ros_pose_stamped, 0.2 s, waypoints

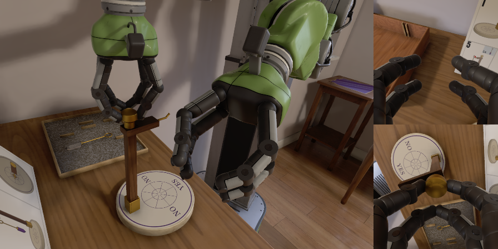R 631 5 246, -1 0 -100, 84 -54 0, 20, tips 19 -17 146, 18 19 146, -18 5 145, -18 -5 145. L 701 199 262, 84 0 -54, 0 -100 0, 36, tips 18 26 146, 18 -26 147, -18 -26 147, -18 26 147. Camera 882 277 430, -74 -45 -49, -56 82 10
right_pose: {position: {x: 0.6312, y: 0.0046, z: 0.2463}, orientation: {x: -0.876, y: -0.482, z: 0.003, w: 0.000}}
right_gripper: {position: 0.0198}
right_thumb: {thumb_x: 0.0187, thumb_y: -0.0170, thumb_z: 0.1461}
right_index: {index_x: 0.0184, index_y: 0.0188, index_z: 0.1460}
right_middle: {middle_x: -0.0184, middle_y: 0.0048, middle_z: 0.1453}
right_ring: {ring_x: -0.0184, ring_y: -0.0047, ring_z: 0.1451}
left_pose: {position: {x: 0.7013, y: 0.1988, z: 0.2620}, orientation: {x: 0.877, y: -0.001, z: 0.480, w: 0.001}}
left_gripper: {position: 0.0365}
left_thumb: {thumb_x: 0.0184, thumb_y: 0.0264, thumb_z: 0.1465}
left_index: {index_x: 0.0184, index_y: -0.0261, index_z: 0.1466}
left_middle: {middle_x: -0.0184, middle_y: -0.0260, middle_z: 0.1466}
left_ring: {ring_x: -0.0184, ring_y: 0.0262, ring_z: 0.1468}

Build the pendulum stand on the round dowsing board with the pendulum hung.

right_pose: {position: {x: 0.6311, y: 0.0047, z: 0.2465}, orientation: {x: -0.874, y: -0.485, z: -0.001, w: -0.002}}
right_gripper: {position: 0.0047}
right_thumb: {thumb_x: 0.0187, thumb_y: 0.0104, thumb_z: 0.1321}
right_index: {index_x: 0.0184, index_y: -0.0201, index_z: 0.1239}
right_middle: {middle_x: -0.0184, middle_y: -0.0293, middle_z: 0.1207}
right_ring: {ring_x: -0.0184, ring_y: 0.0288, ring_z: 0.1206}
left_pose: {position: {x: 0.7011, y: 0.1985, z: 0.2620}, orientation: {x: 0.878, y: -0.003, z: 0.479, w: 0.000}}
left_gripper: {position: 0.0369}
left_thumb: {thumb_x: 0.0184, thumb_y: 0.0270, thumb_z: 0.1466}
left_index: {index_x: 0.0184, index_y: -0.0260, index_z: 0.1466}
left_middle: {middle_x: -0.0184, middle_y: -0.0258, middle_z: 0.1466}
left_ring: {ring_x: -0.0184, ring_y: 0.0263, ring_z: 0.1468}
